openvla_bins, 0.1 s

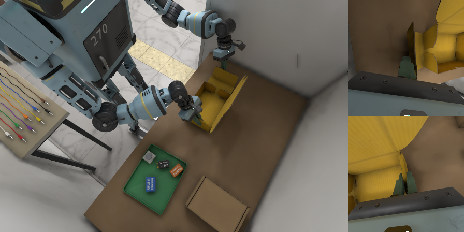R 122 27 871, 51 60 61, -54 78 -31, 8. L 258 -235 956, 14 76 63, -76 49 -43, 0. Base. Camera 876, -4 -39 -92

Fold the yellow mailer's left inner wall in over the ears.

128 128 128 128 128 128 12 129 132 126 125 128 130 25 128 128 128
